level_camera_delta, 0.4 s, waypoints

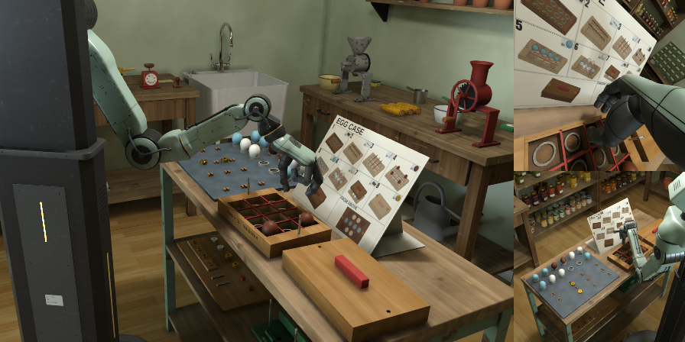R 140 566 1307, 0 100 0, 97 -1 -25, 46, tips 19 23 149, 31 89 150, 8 88 150, -13 49 79. Base. Camera 674, 1 37 93, 100 -4 0

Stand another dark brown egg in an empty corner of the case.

R474501647501496500499t500500500i500500500m500500500r500500500 B500500500
